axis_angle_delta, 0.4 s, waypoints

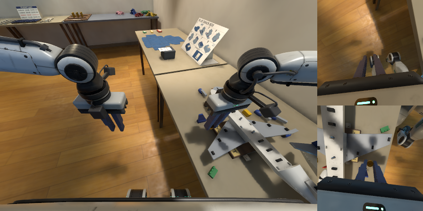R 371 -214 98, 0 1 -100, -26 97 0, 23. L 356 161 109, 0 0 -100, -2 -100 0, 25. Base. Head 0 49. Camera 148 0 476, 66 0 -75, 0 -100 0

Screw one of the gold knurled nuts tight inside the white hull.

right position: 1.0 -6.9 6.5; rotation: -0.03 0.76 0.65 0.7; gripper: 1.4
left position: 0.0 0.0 0.0; rotation: -0.37 -0.82 -0.44 0.2
base: 0.0 0.0 0.0
head: -0.1 0.0
